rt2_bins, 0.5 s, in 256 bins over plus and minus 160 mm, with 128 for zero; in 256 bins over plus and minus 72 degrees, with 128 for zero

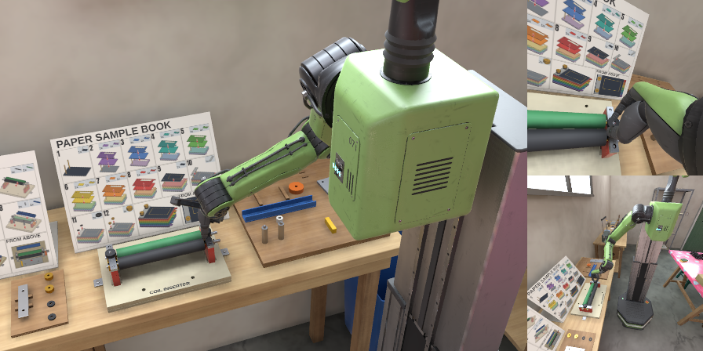R 260 -471 92, 17 -8 -98, -42 -91 0, 8, tips 15 31 124, 16 62 125, 7 45 63, -10 43 56. Base. Camera 456 631 1052, -25 -77 -58, -95 31 -1

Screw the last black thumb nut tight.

0 128 129 128 127 126 116 255 128 128 128 128 128 128 128 128 128 128 128 128 128 128 128
